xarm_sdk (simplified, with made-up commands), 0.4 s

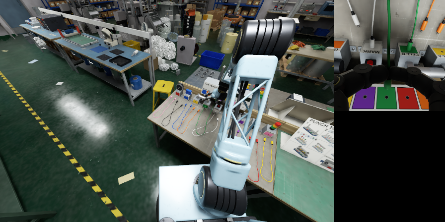R 716 -272 184, 24 -10 -97, 56 82 5, 0, tips 0 -13 158, 30 103 172, 0 9 160, -30 103 172. Base. Camera 18 199 902, 65 -3 -76, -5 -100 0
arm.set_servo_cartesian([716.4, -272.5, 183.8, 176.9, 14.7, 144.8])
arm.set_gripper_position(0)
arm.move_thumb(0.0, -13.5, 157.6)
arm.move_index(30.3, 103.0, 172.3)
arm.move_middle(0.0, 8.7, 160.3)
arm.move_ring(-30.3, 102.8, 172.2)
base.move(0.0, 0.0, 0.0)

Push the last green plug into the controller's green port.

arm.set_servo_cartesian([722.6, -278.0, 183.2, 177.0, 15.5, 144.8])
arm.move_thumb(0.0, -10.5, 156.1)
arm.move_index(30.3, 102.4, 172.6)
arm.move_middle(0.0, 3.3, 156.9)
arm.move_ring(-30.3, 102.0, 172.5)
base.move(0.1, 0.0, 0.0)
